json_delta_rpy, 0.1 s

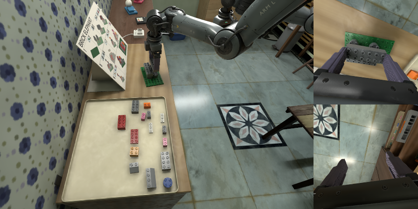R 464 6 128, 0 0 -100, 0 100 0, 94. L 480 396 87, -1 0 -100, -98 21 1, 89. Base. Camera -139 708 609, 54 -29 -79, -45 -89 3

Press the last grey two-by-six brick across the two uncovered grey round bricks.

{"left": {"position": {"x": 1.2, "y": -0.1, "z": 0.4}, "grip": 0.84}}
